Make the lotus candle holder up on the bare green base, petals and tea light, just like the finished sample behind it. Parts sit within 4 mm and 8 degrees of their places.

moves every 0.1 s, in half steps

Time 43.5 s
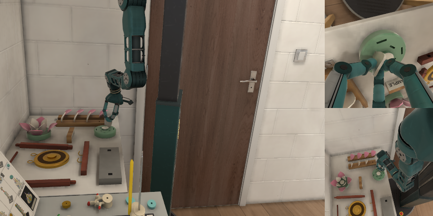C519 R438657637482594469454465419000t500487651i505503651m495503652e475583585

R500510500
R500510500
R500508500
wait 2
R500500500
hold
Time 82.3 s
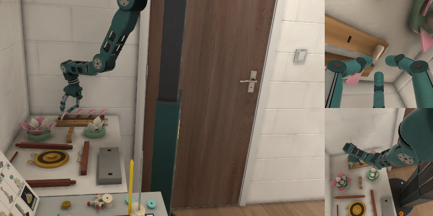C519 R374651651463593493409462483027t500478653i519511653m481511653e433575619

R496512498
R492524499
R487532500
R484536500
R487532498
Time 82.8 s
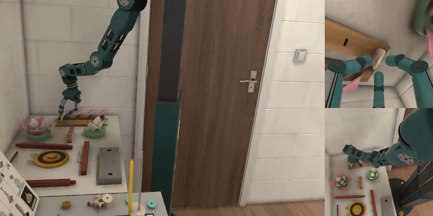C519 R372657651463593493409462483027t500478653i519511653m481511653e429572621

R492522497
R496510498
hold
hold
Rt500503500i497498500m503498500
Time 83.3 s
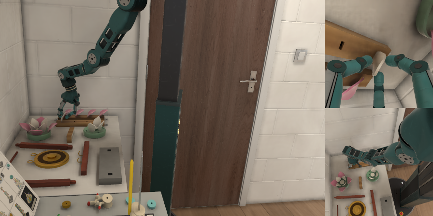C519 R370661650463593493409462483027t500478653i519511653m481511653e426570622

Rt500505500i495497500m505497500
Rt500505500
Rt500505500i495497500m505497500
Rt500505500i495497500m505497500
Rt500505500i495497500m505497500
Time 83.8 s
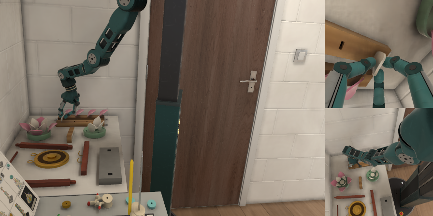C519 R370661651463593493409462483012t500485653i512507653m487507653e426570622

Rt500500499i495497500m505497500
Rt500500499i494497499m506497499
Ri494496499m507496499
Rt500502499i497498498m503498498
Rt500514493i483490488m517490488
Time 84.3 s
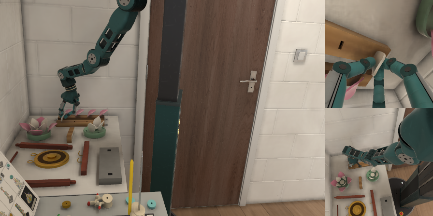C519 R370660650463593493409462483005t500485653i507504653m492504653e426570622

Rt500526484i470483473m530483473
Rt500533477i464479462m537479462
Ri465480464
Rm535480464
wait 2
R500490500
R500480500
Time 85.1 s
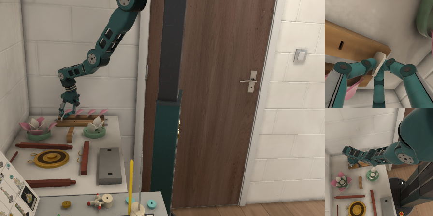C519 R370661650463593493409462483000t500487651i505503650m495503651e426570622

R502470499500502500500
R506466498500508500500
R512472492499526498500
R516484488499544498500
R523490483500560500500
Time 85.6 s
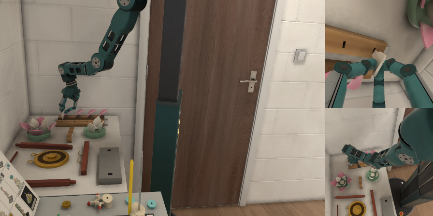C519 R372653649463593499407463499000t500487651i505503650m495503651e432574618

R527490482500570500500
R528490481500574500500
R528490481498574501500
R528490481497576500500
R527490482499576498500
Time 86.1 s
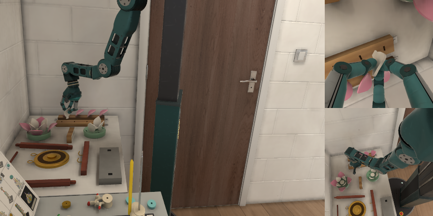C519 R380650645470593522427463557000t500487651i505503650m495503651e441579612

R527490482499576498500
R528490484500576500500
R530490482500576500500
R528488484498576501500
R528488484498576501500
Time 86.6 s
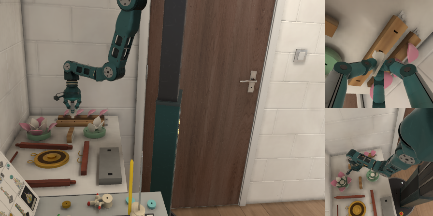C519 R387647641492593536480463591000t500487651i505503650m495503651e448582607

R528490484499576498500
R527490485499574498500
R527490485498576501500
R527490485498576501500
R528490484500576500500
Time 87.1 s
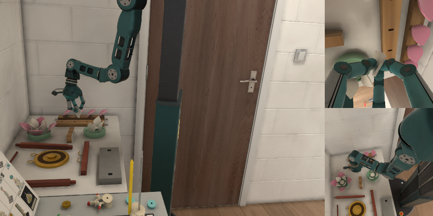C519 R395645637516593532543464583000t500487651i505503650m495503651e453583604

R529488485500576500500
R529488485500574500500
R528490487500574500500
R528490487500576500500
R529490485500576500500
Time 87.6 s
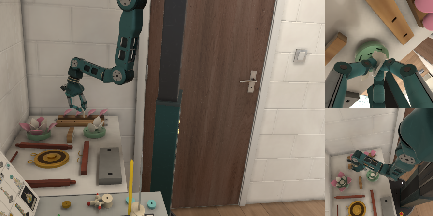C519 R403642632532594514586465536000t500487651i505503650m495503651e459584602

R529488485501574502500
R528490487501570502500
R524492488500562500500
R516494491500542500500
R509496495500522500500
